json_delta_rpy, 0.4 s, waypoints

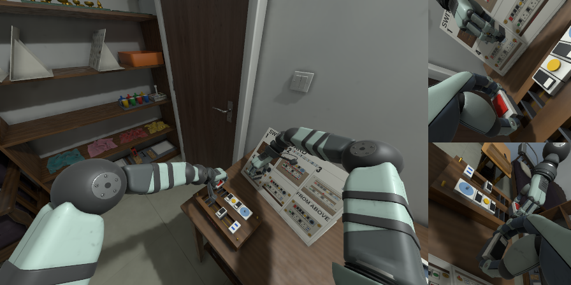R 522 -335 901, 0 0 -100, 0 100 0, 38, tips 13 14 104, 20 65 105, 5 65 105, -8 37 47. L 538 -155 875, 19 -5 -98, -42 90 -13, 38, tips 12 -13 104, 20 -64 105, 5 -64 105, -8 -36 47. Base. Camera 140 -25 1413, 78 -21 -59, -26 -97 0

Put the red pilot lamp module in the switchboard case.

{"right": {"position": {"x": 0.4, "y": 0.2, "z": -0.2}, "grip": 0.29, "thumb": {"thumb_x": 1.0, "thumb_y": 13.4, "thumb_z": -2.9}, "index": {"index_x": 0.3, "index_y": -6.0, "index_z": -0.4}, "middle": {"middle_x": 0.6, "middle_y": -7.4, "middle_z": -2.1}, "ring": {"ring_x": 0.0, "ring_y": 0.1, "ring_z": 0.0}}, "left": {"position": {"x": 8.8, "y": 1.1, "z": -12.0}, "rotation": {"roll": 1.5, "pitch": 4.3, "yaw": 1.2}, "grip": 0.29, "thumb": {"thumb_x": 1.3, "thumb_y": -15.1, "thumb_z": -2.2}, "index": {"index_x": -0.7, "index_y": 8.0, "index_z": -1.1}, "middle": {"middle_x": -0.2, "middle_y": 6.2, "middle_z": -1.6}, "ring": {"ring_x": 0.0, "ring_y": 0.0, "ring_z": -0.1}}}
